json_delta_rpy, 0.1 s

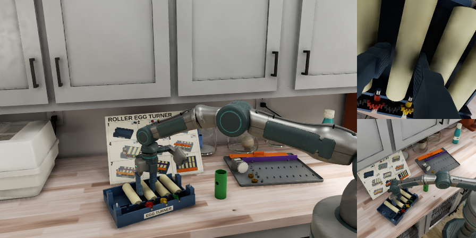R 705 365 45, 0 0 -100, -7 -100 0, 40. Base. Camera -284 816 648, 83 -50 -26, -52 -85 -2

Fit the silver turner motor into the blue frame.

{"arm": {"position": {"x": 0.3, "y": -2.0, "z": 12.9}}}
